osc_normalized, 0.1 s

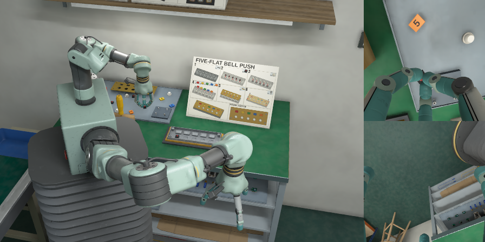R 384 -437 276, 0 0 -100, 0 100 0, 142, tips 0 -82 147, 71 41 147, -71 41 147. L 317 464 79, 2 11 -99, 17 98 11, 4, tips 0 6 145, 11 -5 147, -11 -4 147. Base. Camera -16 -1226 1254, 24 76 -60, 95 -30 0

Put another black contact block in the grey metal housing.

[0.000, 0.000, 0.000, 0.000, 0.000, 0.000, -1.00, 0.000, 0.000, 0.000, 0.000, 0.000, 0.000, 0.000, 0.000, 0.000, 0.073, -0.121, 0.001, -0.005, 0.000, -0.034, 1.00, 0.000, 0.000, 0.000, 0.000, 0.000, 0.000, 0.000, 0.000, 0.000, 0.000, 0.000, 0.000]
